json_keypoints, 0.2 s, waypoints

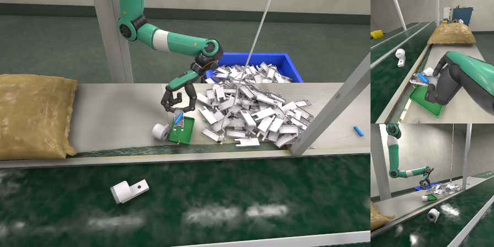R 410 -134 846, 40 -42 -81, -72 -69 0, 16, tips 27 32 134, 26 82 136, 9 56 77. Camera 766 -595 1532, -35 50 -79, 76 64 7
{"arm": {"points": [362.0, -83.5, 943.1, 423.3, -121.7, 845.6, 397.0, -146.8, 845.6], "thumb": [26.7, 32.1, 133.7], "index": [25.7, 81.6, 135.6], "middle": [8.8, 56.3, 77.5]}}

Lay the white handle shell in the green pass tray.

{"arm": {"points": [374.1, -67.8, 918.8, 425.4, -111.3, 818.8, 409.4, -125.2, 818.9], "thumb": [26.8, 38.4, 131.3], "index": [26.7, 71.6, 131.6], "middle": [8.8, 55.6, 78.1]}}
